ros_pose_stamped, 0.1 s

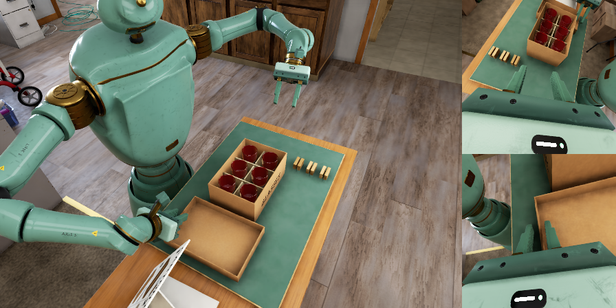R 421 -207 43, -14 75 -64, 98 18 0, 24. L 463 262 187, 25 -72 -65, -94 -34 1, 49. Base. Camera 868 -468 759, -48 53 -70, 77 64 -4
right_pose: {position: {x: 0.4213, y: -0.2066, z: 0.0430}, orientation: {x: -0.578, y: -0.698, z: -0.272, w: 0.325}}
right_gripper: {position: 0.0239}
left_pose: {position: {x: 0.4632, y: 0.2623, z: 0.1866}, orientation: {x: 0.744, y: -0.520, z: 0.340, w: 0.245}}
left_gripper: {position: 0.0494}
base: {forward: 0.0000, left: 0.0000, turn_left: 0.000}

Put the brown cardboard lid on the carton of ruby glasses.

right_pose: {position: {x: 0.4210, y: -0.2059, z: 0.0305}, orientation: {x: -0.579, y: -0.697, z: -0.272, w: 0.324}}
